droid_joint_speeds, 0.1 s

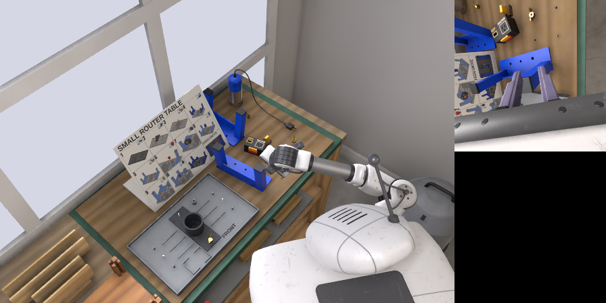R joints 62 94 -68 130 -102 90 117, 700 28 183, 53 4 -85, -64 -64 -43, 27. Torso joints 616. Base. Camera -170 291 1392, 62 -8 -78, -17 -98 -4

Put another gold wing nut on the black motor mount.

[-0.08, -0.03, -0.25, -0.69, 0.04, -0.06, -0.63, 0.75, 0.000, 0.000, 0.000, 0.00]
